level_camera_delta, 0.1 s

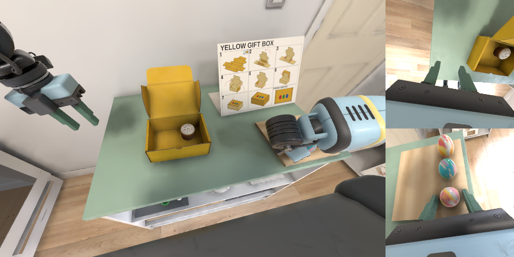R 359 419 252, 63 75 21, 31 1 -95, 59. L -296 266 243, 14 99 4, 97 -14 19, 44. Base. Head -12 50. Camera 452, 0 77 64, 100 0 0

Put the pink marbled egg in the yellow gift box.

R500500500500500500499 L500500500 B500500500 E499500
